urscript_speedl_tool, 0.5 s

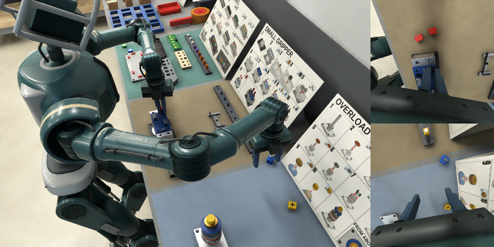R 197 830 681, 0 100 -1, 97 0 26, 63. L -149 845 969, 5 100 -4, 100 -5 -7, 9. Base. Camera 938, -5 69 72, 100 7 0

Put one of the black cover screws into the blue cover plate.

speedl(in_tool([0.000, 0.000, 0.000, 0.00, 0.00, 0.00]), a=5) # right
rq_move(110) # right
speedl(in_tool([0.003, 0.000, 0.004, 0.02, -0.04, 0.85]), a=5) # left
rq_move(255) # left
set_base([0.000, 0.000, 0.000])
